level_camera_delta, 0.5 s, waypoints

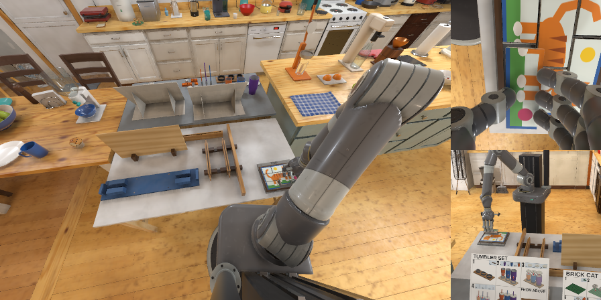R 389 824 367, 0 100 1, -14 -1 99, 23, tips 0 -25 176, 30 22 179, 0 22 178, -30 22 178. Base. Camera 900, 0 83 56, 100 0 0

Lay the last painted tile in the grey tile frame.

R501511494499498500485t500514495i500493497m500492497r500494498 B500500500
